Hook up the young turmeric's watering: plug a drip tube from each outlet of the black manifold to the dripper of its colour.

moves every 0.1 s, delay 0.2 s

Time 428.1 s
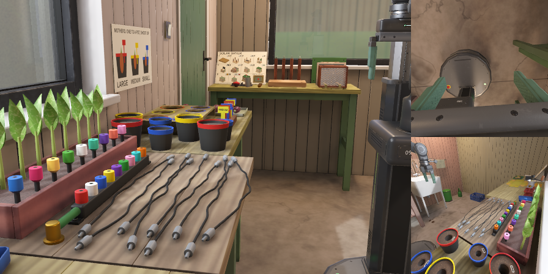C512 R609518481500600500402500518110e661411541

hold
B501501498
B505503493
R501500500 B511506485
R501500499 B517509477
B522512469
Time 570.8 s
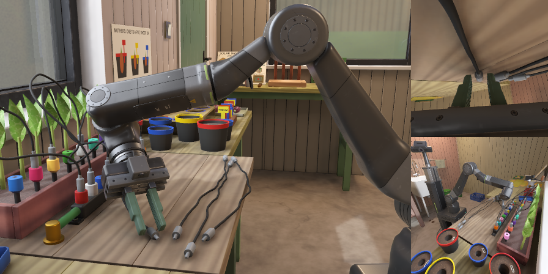C512 R477575406537563432588500547024e538494433

hold
R501500500500500500476
hold
hold
hold
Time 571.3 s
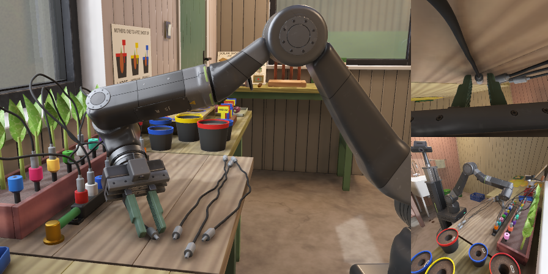C512 R477575406536563431588500547013e538495433

hold
hold
R501489500
R501476501501499501500
R500465508504497506500
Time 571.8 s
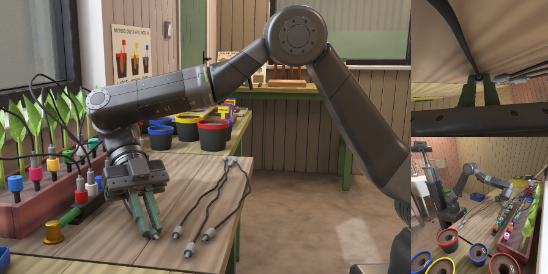C512 R477575406537563431588499547011e538494433

R498461517507495510500
R495465529511492515500
R492472538514490519500
R492477542515489520500
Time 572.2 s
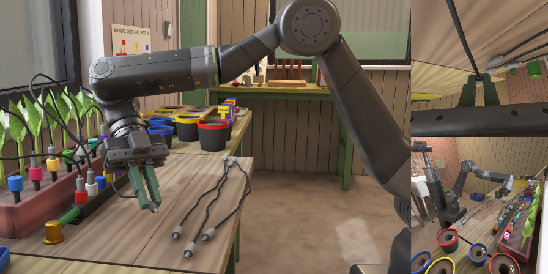C512 R475559414531575441584507554011e546488433

R492479544515489520500
R492479544515489520500
R491479544516489521500
R491480544516489521500
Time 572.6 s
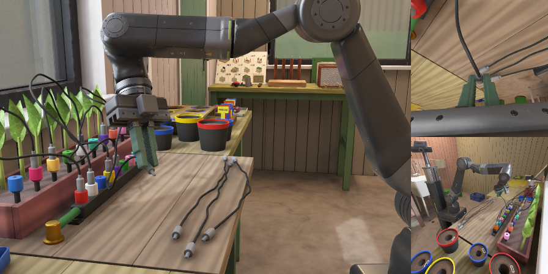C512 R472549433514592464570517569011e554483434

R491480545516489521500
R491480545515489521500
R491479545515489521500
R490480545516490521500
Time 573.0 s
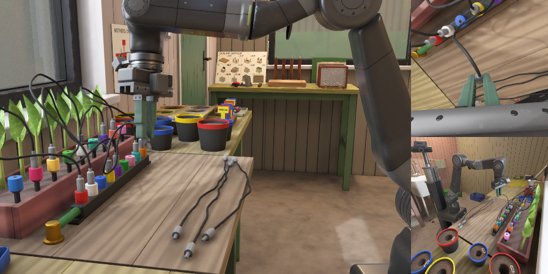C512 R468541450491598484554518582011e564477435

R489480544516490521500
R486483544516489521500
R481488543515489520500
R469503534513491518500
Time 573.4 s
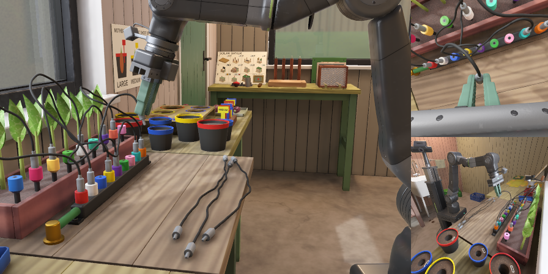C512 R463532470462592503535511593011e573474437

R458518523511492516500
R455526514507495510500
R459525509
R467522506
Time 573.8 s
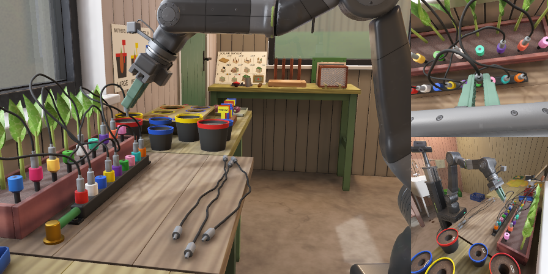C512 R448535483440579512520500598011e566477441

R477516504500500501500
R489507501
R497501500
hold
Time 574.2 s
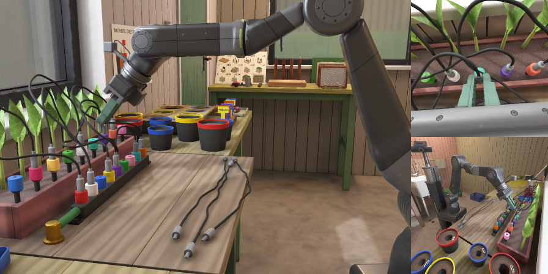C512 R435544486438578512519500598011e556482443

hold
hold
R495502500
R489505501
R491507501
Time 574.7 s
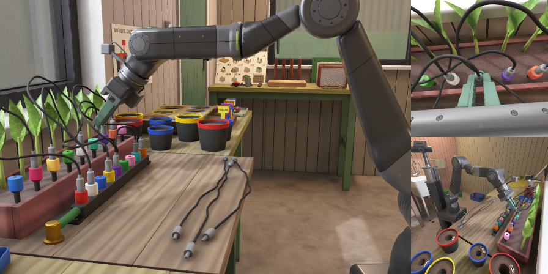C512 R434544486438577512519500598011e555483443

R496506500
R500505499
R501506499
R500509499500500499500
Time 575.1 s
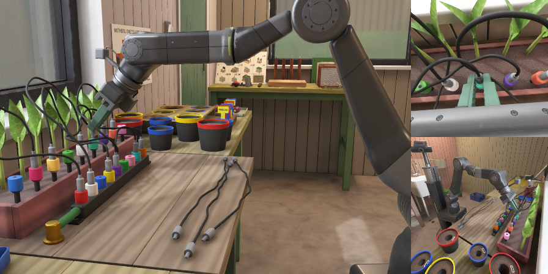C512 R431547487438577512519500598011e552485444

R500513499499500498500
R500516499499500498500
R500519499499500498500
R500518499499500497500
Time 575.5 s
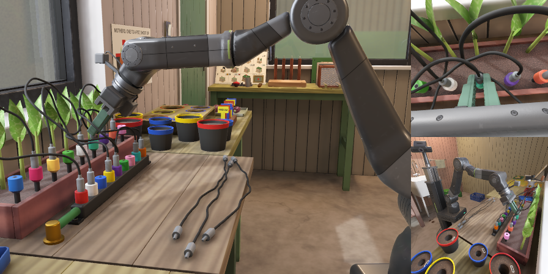C512 R431550487438578512520500598011e551485444

R500516499
R500508499499500498500
R500499499500500500500
R500497499
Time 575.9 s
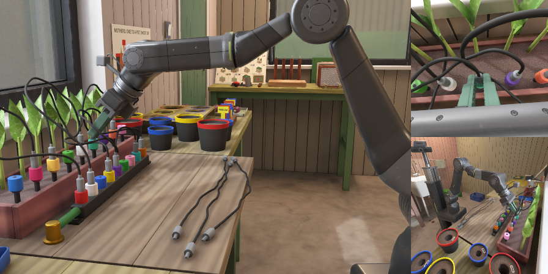C512 R431550487437577513520500598011e551485444

hold
hold
R500501499500500500500
R500505499500500499512
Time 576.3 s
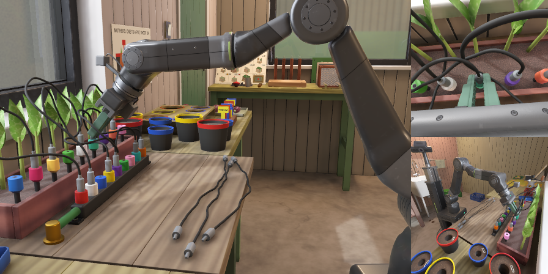C512 R431550487438577513520500598011e551485444

hold
hold
hold
hold
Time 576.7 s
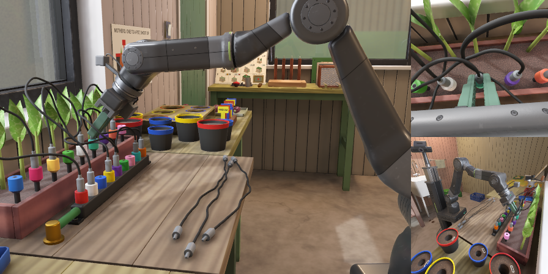C512 R431551487438578513520499598018e551485444

hold
R503496499
R509486498500500501500
R517475497
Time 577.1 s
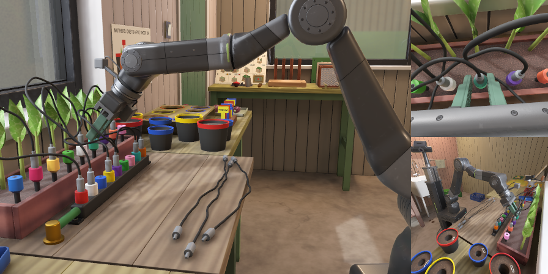C512 R432551486439578513520499598023e551486444

R526465495500500501500
R531461493
R537459491
R539460489499501499500
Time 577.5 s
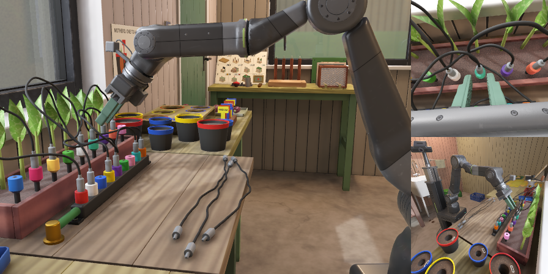C512 R441538485438577513520500598023e563479441

R538475479493506495500
R535493469486511490500
R527506467482513487500
R521513469481515486500
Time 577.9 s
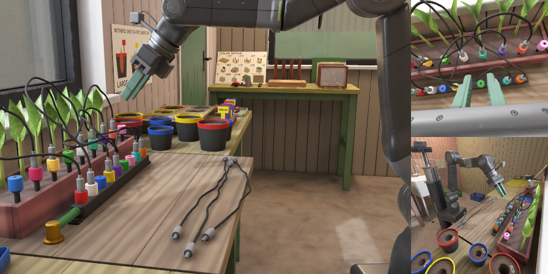C512 R457527476444582510528508596023e577473437

R517517470480515485500
R516516470480515485500
R516516471480515486500
R517516471481515486500
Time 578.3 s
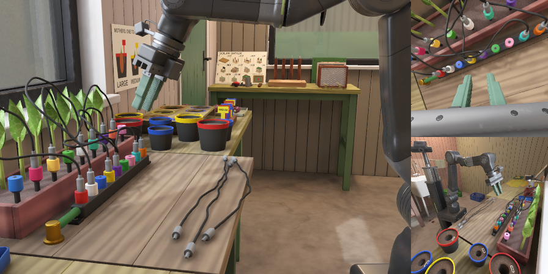C512 R466534461466594492555527579023e575473436

R517516471481515485500
R516515471480515486500
R516515472480515486500
R516515473480515486500
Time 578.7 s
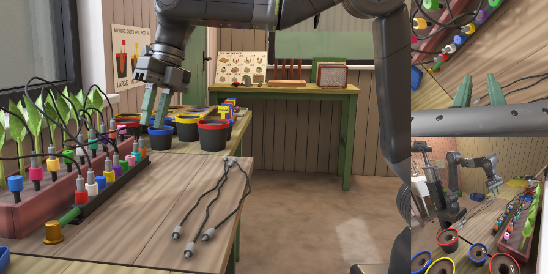C512 R472541450480594473575533557023e572474437

R516515473480515486500
R516515472481515486500
R516515472481515486500
R516515473480515486500
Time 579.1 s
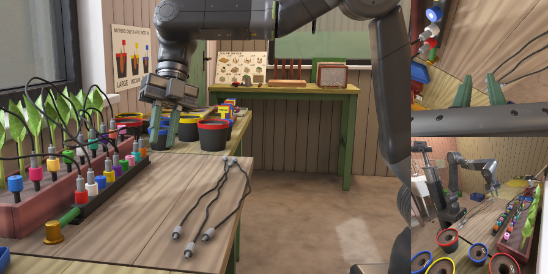C512 R479548438490586449592528528023e571475438

R516516474480515486500
R515517474481515487500
R514523474483514488500
R511528476486511490500
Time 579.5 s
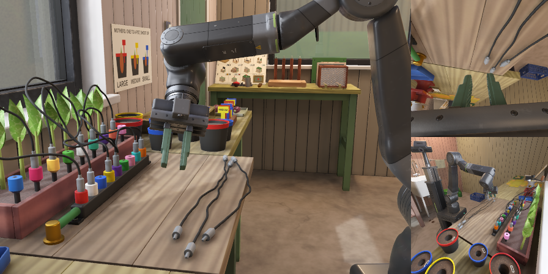C512 R485555426492569428599511500023e571475439

R507528482491507494500
R503524489
R501514495
R501504499500500500500
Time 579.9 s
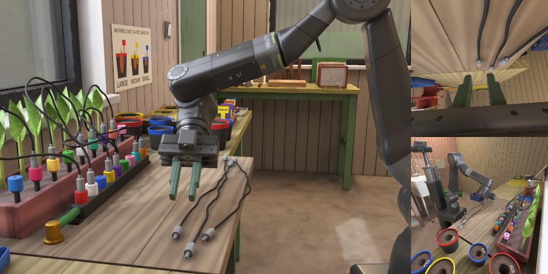C512 R488567418489559420599500487023e567477440

hold
R501499500
R500500498
R499502492
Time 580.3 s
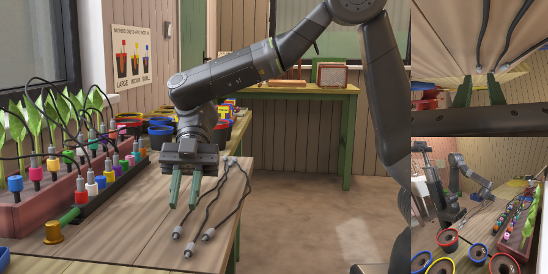C512 R488568418489559420599500487023e566477440

R499504485
R499505481
R498506480500501500500
R499508484
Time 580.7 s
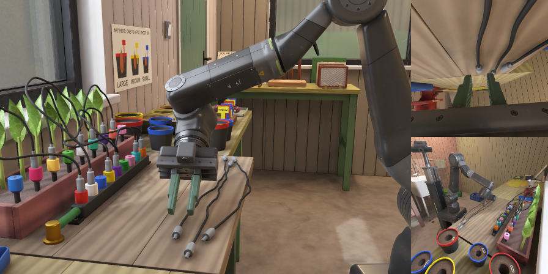C512 R487570411489559420599500487023e565477438

R500510491
R500509496
R501506498
R501503499
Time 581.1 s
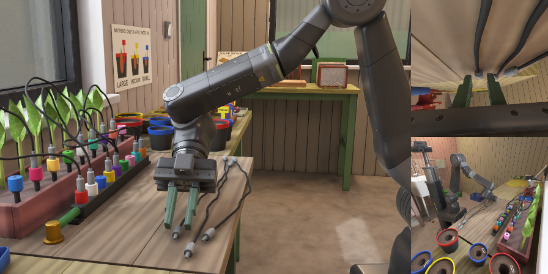C512 R487574407489559420599500486023e563478437

hold
R500500500501500500476
hold
hold
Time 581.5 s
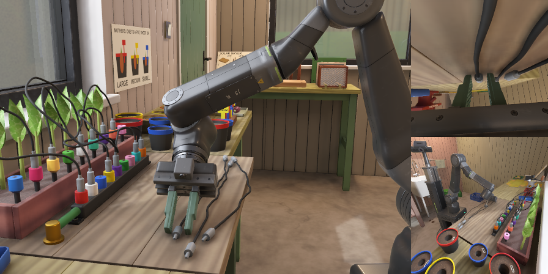C512 R487575407489559420599500486022e562478437

hold
hold
R501500500
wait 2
R501488500
R500474501502498501500
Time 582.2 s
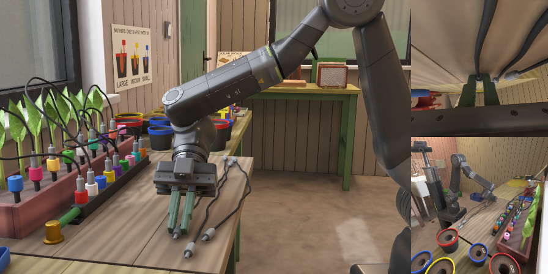C512 R487575407489559420599500486011e563478437

R497464506508493506500
R492462511514488510500
R488466516517485512500
R485473520519484514500
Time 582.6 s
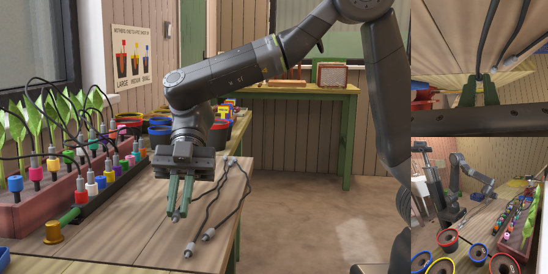C512 R486564409491565425600507494011e570475435

R483478524520483515500
R482479525520483515500
R482480525520483514500
R482480525520483514500
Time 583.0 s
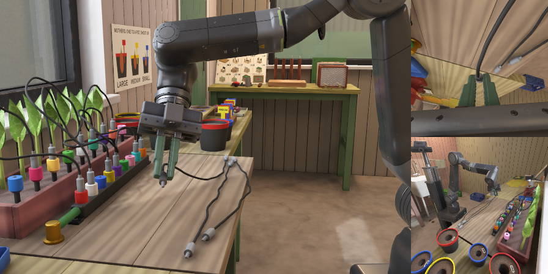C512 R479552419492583444594525523011e571474433

R482480525520483515500
R482480526520483515500
R481480526520483515500
R481480526520484514500
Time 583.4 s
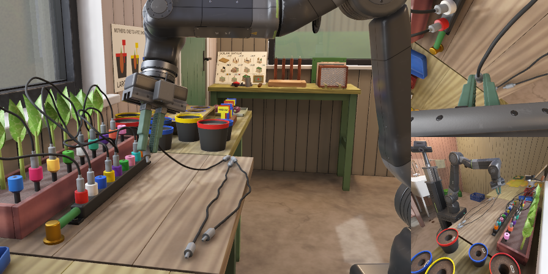C512 R470543430484593468577532555011e571475431

R482480527520484514500
R481480527520483515500
R478483527520483515500
R474489525520483515500
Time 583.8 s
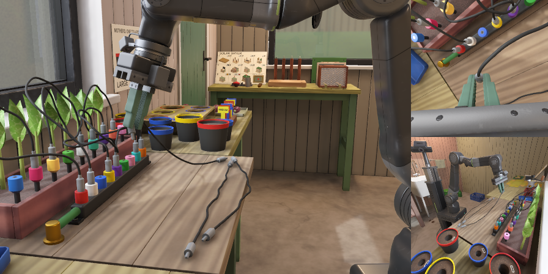C512 R460534443466594494550524583011e572474431

R467502521520483515500
R461513517519485514500
R457523513513490510500
R457527510506495505500
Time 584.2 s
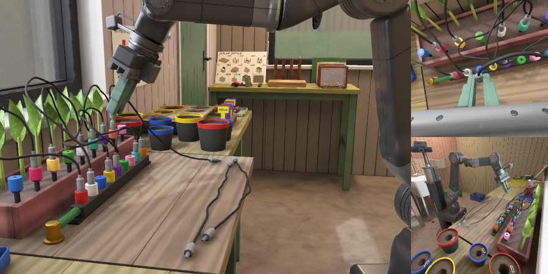C512 R446534453447584510524504597011e568476431

R463524508502498502500
R474518505
R488508502
R497502500
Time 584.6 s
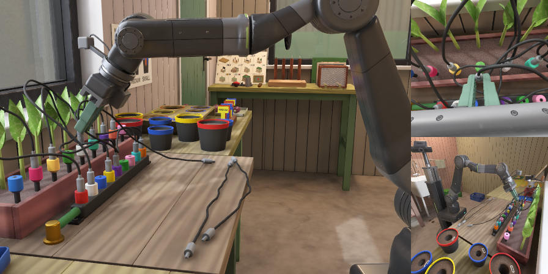C512 R431543457443581512518499598011e553483432

hold
hold
hold
hold
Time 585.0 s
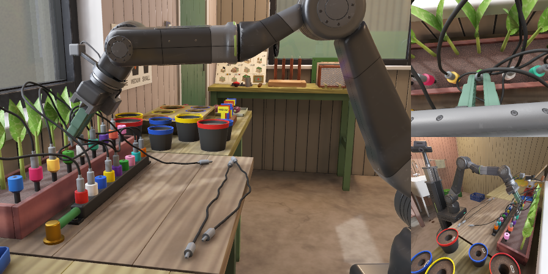C512 R429544457442581512519499598011e553484432

hold
hold
hold
hold
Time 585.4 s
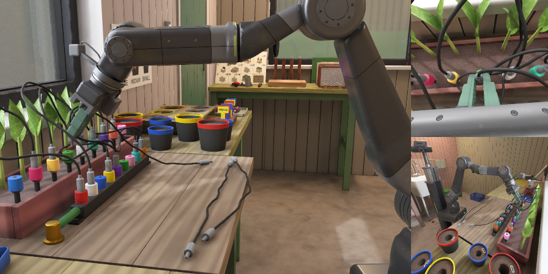C512 R429545457442581512519499598011e552484432

hold
R495501502500501501500
R491504504499501501500
R493506503
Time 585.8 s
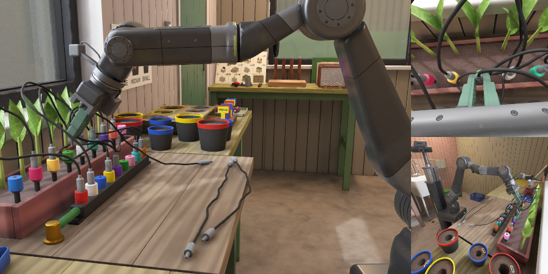C512 R429545457442581512519499598011e552484432

R497505501
R500505500
R501506500
R501509500500500499500
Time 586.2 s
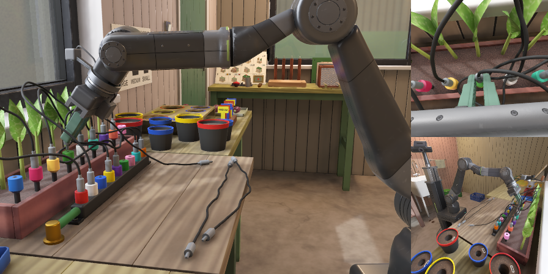C512 R426547458442581511520500598011e549486433

R500514500500500498500
R499517500500500498500
R499518500500500497500
R499519500
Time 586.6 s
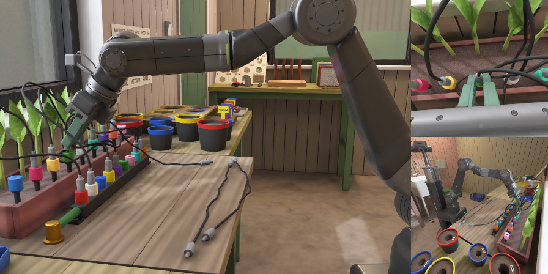C512 R426550458442581512520500598011e548486433

R499516500
R500507500499500499500
R500499500500500500500
R500497500500500500500
